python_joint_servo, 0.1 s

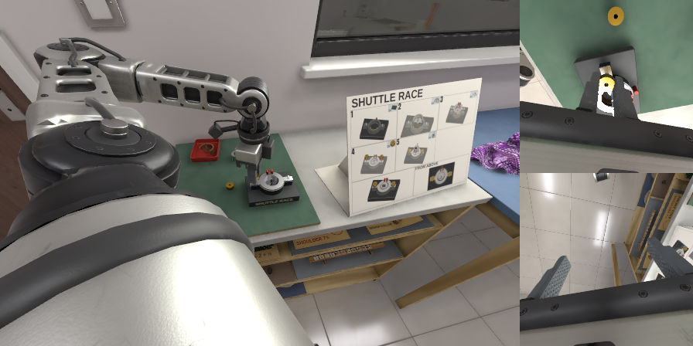R joints 144 37 -103 107 -44 98 -111, 318 -125 372, 0 0 -100, 0 100 0, 110. L joints 66 96 -75 131 -94 81 164, 284 372 84, 0 0 -100, 79 62 0, 19. Torso joints 354. Base. Head 55 45. Camera 87 67 450, 41 58 -70, 82 -57 0
right.servo_j([2.510, 0.641, -1.794, 1.868, -0.760, 1.705, -1.944])
right.gripper.move(0.110)
left.servo_j([1.145, 1.676, -1.311, 2.285, -1.648, 1.421, 2.856])
left.gripper.move(0.019)
torso.move(0.354)
base.move(0.000, 0.000, 0.000)
head.move(0.958, 0.779)

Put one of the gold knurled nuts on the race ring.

left.servo_j([1.133, 1.674, -1.321, 2.282, -1.662, 1.404, 2.856])
left.gripper.move(0.000)
